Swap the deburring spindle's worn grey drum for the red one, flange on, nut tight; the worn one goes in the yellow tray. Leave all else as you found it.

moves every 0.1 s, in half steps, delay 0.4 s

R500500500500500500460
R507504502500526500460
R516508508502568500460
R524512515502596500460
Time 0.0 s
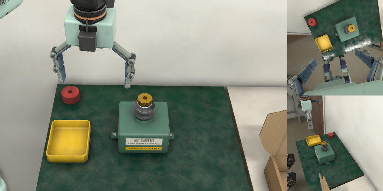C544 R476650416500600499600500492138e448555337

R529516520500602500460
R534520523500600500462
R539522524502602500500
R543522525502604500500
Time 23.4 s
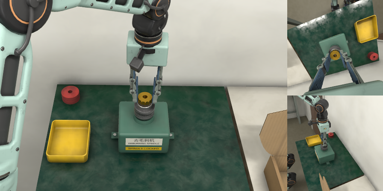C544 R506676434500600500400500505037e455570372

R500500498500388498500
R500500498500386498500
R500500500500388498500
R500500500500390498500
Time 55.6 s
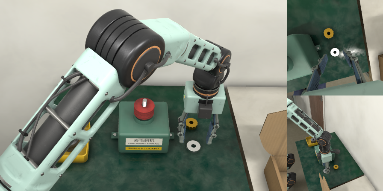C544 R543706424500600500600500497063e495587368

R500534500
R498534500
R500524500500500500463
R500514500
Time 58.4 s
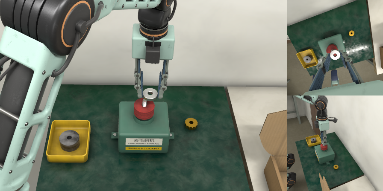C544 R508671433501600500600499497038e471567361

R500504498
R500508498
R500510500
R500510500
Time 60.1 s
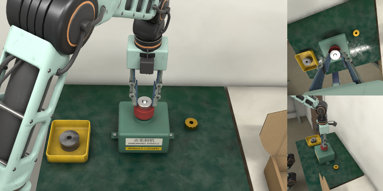C544 R506679434500600500600500497038e472569363

hold
hold
R502470500
R509440502500500500507
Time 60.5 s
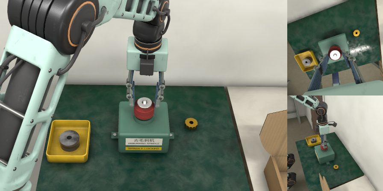C544 R506680434500600500600500497054e472569363

R540442513
R574466525
R598492532
R600508531e562554536
R596524530e562562536
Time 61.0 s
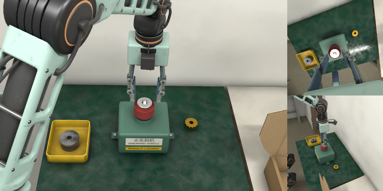C544 R507673434500600500600500497054e471568362

R591540529
R572564524
R549586515
R527600508
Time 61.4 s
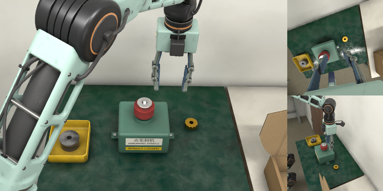C544 R525670440499600500600501497061e481577368

R512602505
R503590503
R500572500
R500544498
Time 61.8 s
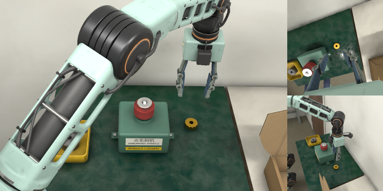C544 R541683445499600499600501497061e492591376

R500518498
R500504500
hold
hold
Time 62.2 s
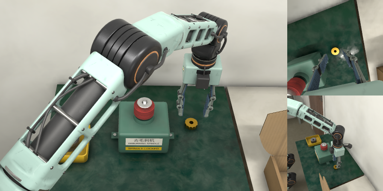C544 R543702445499600500600501497061e496599379

R500520500
R500538500
R500540498
R500530498500500500460
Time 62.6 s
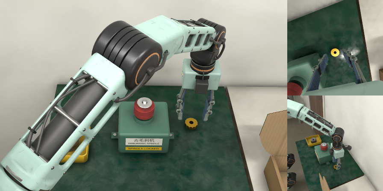C544 R543705445500600500600500497060e496600380

R500516500
R500508502
R500502500
hold
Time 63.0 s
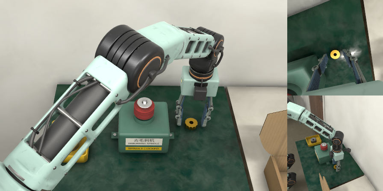C544 R542711445500600500600500497061e497602381

hold
hold
hold
R500466500
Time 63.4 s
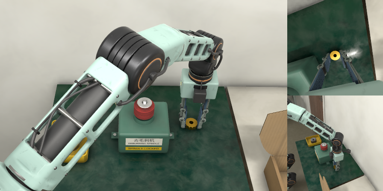C544 R543713445500600500600500497035e497604381

R500432500
R500404500
R498396499500494500500
R493390498500458500500
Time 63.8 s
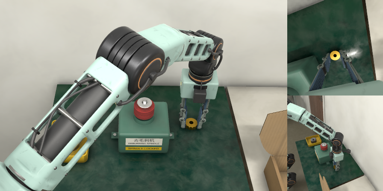C544 R542713445500600500600500497035e497604381

R482392494498420500500
R462404489498404500500
R442420483500400500500
R420444474500400500500
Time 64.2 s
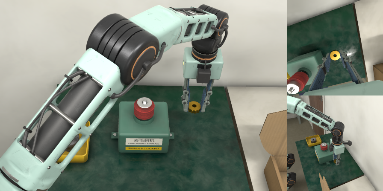C544 R542692445500600501600500503035e494595377

R404468470498400500500
R398484469498400500500
R400492471498400500500e474458453
R422510476498402500500
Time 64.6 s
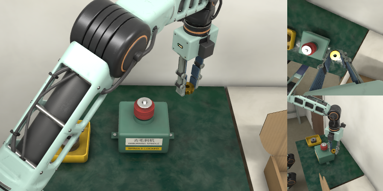C544 R532672442500600501572499569035e490583369

R447526484498400500500
R473522492499402502500
R493508498500408502500
R500502500500442500500
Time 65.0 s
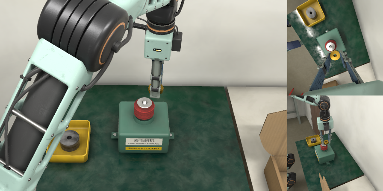C544 R511669435501600500505500600035e482571358

R500502500
R500502500500498500500
hold
hold
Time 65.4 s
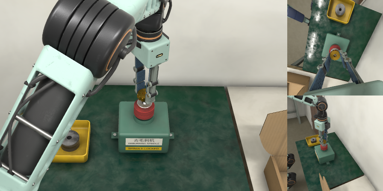C544 R506673434500600500440500580035e484571355

hold
R500504500
R502508501
R502512500
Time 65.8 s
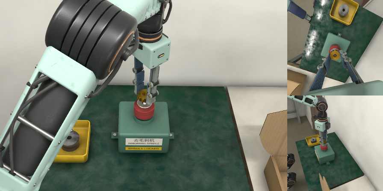C544 R506673434500600500437500578035e485571355

R500510500500504500500
R500506500500522500500
R500502500500544500500
R500502500500554500500
R500502498500558500500
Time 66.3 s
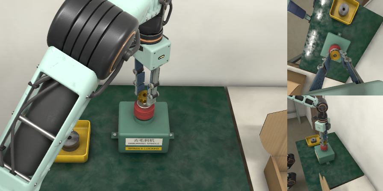C544 R506675434500600500437500578035e486572355

R500502498500578500500
R500502498500600500500
R500502498500608502500
R500502498500610502500
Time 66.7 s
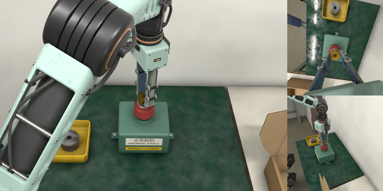C544 R506675434500600500461500592035e484571356

R500502498500610500500
R497502497500612500500
R497502497500612502500
R498502499500610502500
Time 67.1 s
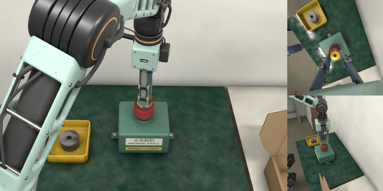C544 R506675434500600500528500596035e479570358

R498502499500610500500e485498506
R498502499500610500500
R496502499500608502500
R496502499500610502500
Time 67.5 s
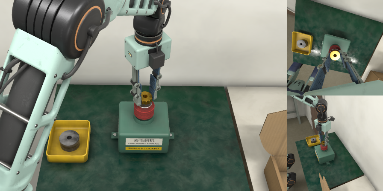C544 R506675434500600500590500543035e474569361

R496502499502610501500
R496502501502610501500
R496502501500612502500
R496502501500608502500
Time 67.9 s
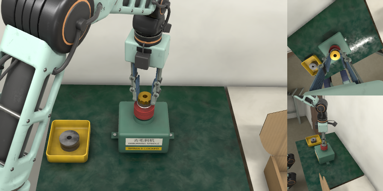C544 R506676434500600500593500462035e470568363

R498502500502610501500
R498502500502610501500
R499500502502612501500
R499498502502610501500
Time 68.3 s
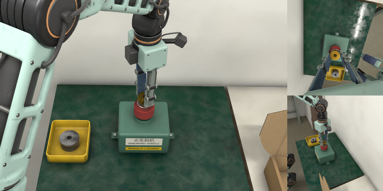C544 R506676434501600500534499406035e465568366

R499498502502610501500
R500496502504610499500
R500494500504610499500
R500492500502604500500
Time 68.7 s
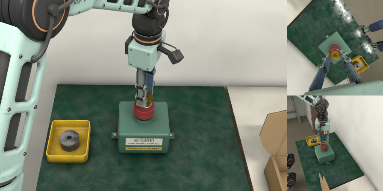C544 R506676434500600499453499412035e461569369

R500492500502564500500
R500492500502522500500
hold
hold
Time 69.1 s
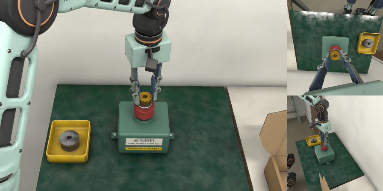C544 R506676434500600499403499476035e457570371

R500496500502498500514
R500498500502488500500
R500500498500450500500e514494488
R499504496500412498500
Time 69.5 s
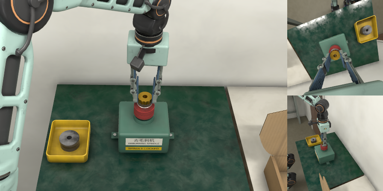C544 R506676434500600499400500505035e455570372

R500502498500394498500
R498502500500390500500
R500502500500392500500
R500500500500392500500
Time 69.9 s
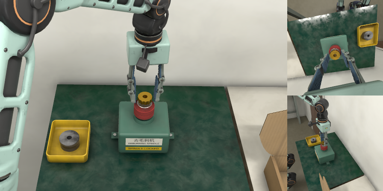C544 R506675434500600500402500479049e456569371

R500500500498392500500
R500500500498390500500
R500500500500392500500
R500500498500392500500
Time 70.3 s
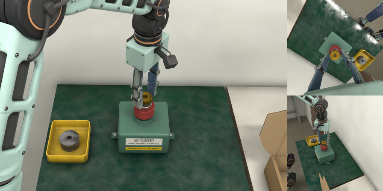C544 R506676434500600500450500414049e461568368

R500500498500392498500
R500500500500392500500
R500500500500390500500
R500502502500390500500e526502488
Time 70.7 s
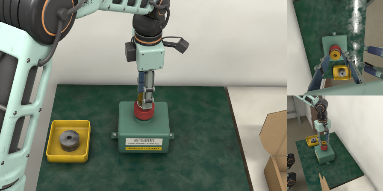C544 R506676434500600500530500405049e465568366

R498500500500390500500
R500500500500390498500
R500500500500390498500
R500500500500392500500
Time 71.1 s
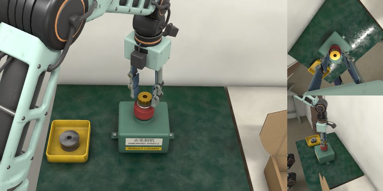C544 R506676434500600500591500458049e469568364

R502500500498392500500
R500500500500390500500
R500500500500392500500
R500500500500390498500
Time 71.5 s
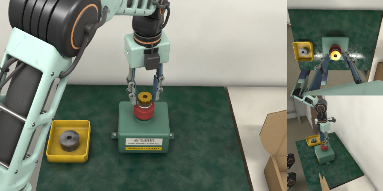C544 R506676434500600500592500538049e473568361

R500500500500390498500
R500500500500392500500e530510487
R500500500500390500500
R500502500500398500471
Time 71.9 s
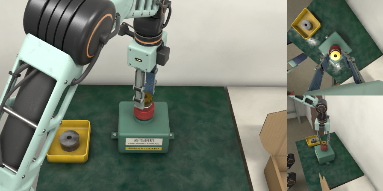C544 R506676434500600500534500594049e478569359

R500500500500434500500
R500500500500474500500
R500500500
hold
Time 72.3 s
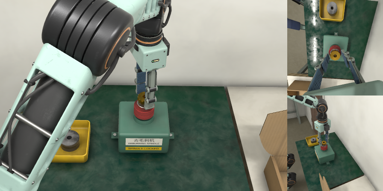C544 R506676434500600500454500589049e484571356

hold
hold
hold
R500500500500548500500
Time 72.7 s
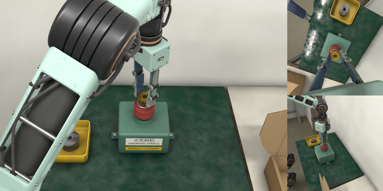C544 R506676434500600500436500577035e486572355

R500502500500594500500
R500502500500610500500
R500500500500608502500
R500500500500610502500
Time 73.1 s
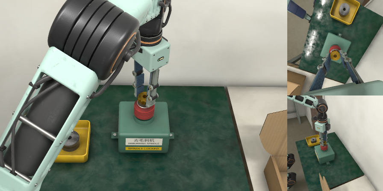C544 R506676434500600500440500580035e486572355

R500500500500610500500
R500500500500610500500
R500500498502610500500
R500500498502610500500
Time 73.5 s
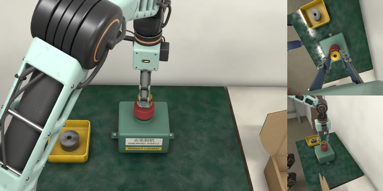C544 R506676434500600500518500598035e480570358

R500500498502612500500
R500500498502610500500
R500500498502610500500e485496506
R500500498502610500500
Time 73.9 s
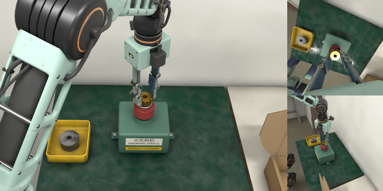C544 R506676434500600500585500553035e475569361

R498500499502610500500
R498500499500608500500
R498500499500610502500
R498500499502610501500
